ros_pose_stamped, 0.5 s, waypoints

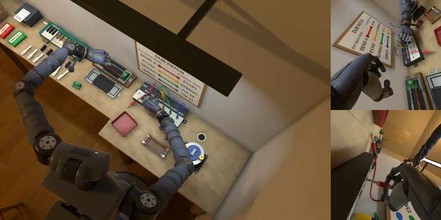R 630 108 99, 85 48 -22, -46 88 15, 0, tips 16 35 106, 19 56 107, 7 45 63, -10 43 55, -22 42 50. L 610 368 246, 39 -17 -91, -18 95 -26, 12, tips 17 -28 106, 17 -67 108, 7 -43 74, -10 -40 66, -21 -39 59. Base. Camera 53 -301 1647, 32 17 -93, 51 -86 2
right_pose: {position: {x: 0.6298, y: 0.1079, z: 0.0987}, orientation: {x: -0.141, y: 0.769, z: 0.204, w: 0.590}}
right_gripper: {position: 0.0005}
right_thumb: {thumb_x: 0.0163, thumb_y: 0.0353, thumb_z: 0.1056}
right_index: {index_x: 0.0194, index_y: 0.0563, index_z: 0.1070}
right_middle: {middle_x: 0.0067, middle_y: 0.0454, middle_z: 0.0625}
right_ring: {ring_x: -0.0099, ring_y: 0.0429, ring_z: 0.0554}
right_little: {little_x: -0.0219, little_y: 0.0419, little_z: 0.0505}
left_pose: {position: {x: 0.6102, y: 0.3684, z: 0.2460}, orientation: {x: -0.115, y: 0.969, z: -0.112, w: 0.187}}
left_gripper: {position: 0.0122}
left_thumb: {thumb_x: 0.0168, thumb_y: -0.0276, thumb_z: 0.1059}
left_index: {index_x: 0.0174, index_y: -0.0665, index_z: 0.1079}
left_middle: {middle_x: 0.0066, middle_y: -0.0431, middle_z: 0.0740}
left_ring: {ring_x: -0.0103, ring_y: -0.0403, ring_z: 0.0658}
left_little: {little_x: -0.0215, little_y: -0.0390, little_z: 0.0591}
base: {forward: 0.0000, left: 0.0000, turn_left: 0.000}

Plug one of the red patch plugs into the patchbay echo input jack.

right_pose: {position: {x: 0.6323, y: 0.1111, z: 0.0963}, orientation: {x: -0.141, y: 0.769, z: 0.203, w: 0.590}}
right_gripper: {position: 0.0000}
right_thumb: {thumb_x: 0.0194, thumb_y: 0.0493, thumb_z: 0.0977}
right_index: {index_x: 0.0215, index_y: 0.0422, index_z: 0.0990}
right_middle: {middle_x: 0.0067, middle_y: 0.0446, middle_z: 0.0631}
right_ring: {ring_x: -0.0100, ring_y: 0.0428, ring_z: 0.0555}
right_little: {little_x: -0.0213, little_y: 0.0415, little_z: 0.0509}
left_pose: {position: {x: 0.6110, y: 0.3683, z: 0.2454}, orientation: {x: -0.116, y: 0.969, z: -0.112, w: 0.186}}
left_gripper: {position: 0.0124}
left_thumb: {thumb_x: 0.0159, thumb_y: -0.0273, thumb_z: 0.1057}
left_index: {index_x: 0.0175, index_y: -0.0670, index_z: 0.1080}
left_middle: {middle_x: 0.0066, middle_y: -0.0431, middle_z: 0.0741}
left_ring: {ring_x: -0.0104, ring_y: -0.0403, ring_z: 0.0650}
left_little: {little_x: -0.0211, little_y: -0.0391, little_z: 0.0592}
